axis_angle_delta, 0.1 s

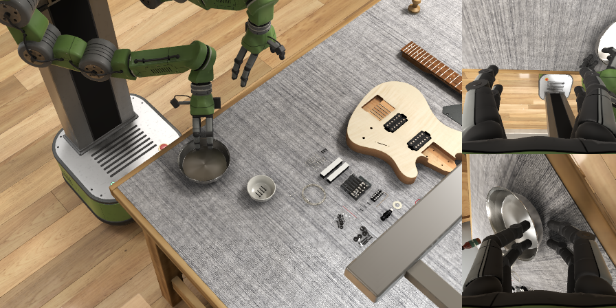R 575 21 27, 45 -38 -81, -62 52 -59, 26, tips 18 -21 146, 18 21 146, -18 21 146, -18 -21 146. L 570 238 192, 0 0 -100, 0 -100 0, 126, tips 18 74 147, 18 -74 147, -18 -74 147, -18 74 147. Camera 1434 -592 1523, -43 36 -83, 66 75 -2

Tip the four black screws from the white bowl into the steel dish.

right position: 0.1 0.0 -0.1; gripper: 2.7; thumb: 0.0 0.0 0.0; index: 0.0 0.0 0.0; middle: 0.0 0.0 0.0; ring: 0.0 0.0 0.0
left position: 0.0 0.0 0.0; rotation: 0.67 -0.74 0.02 0.1
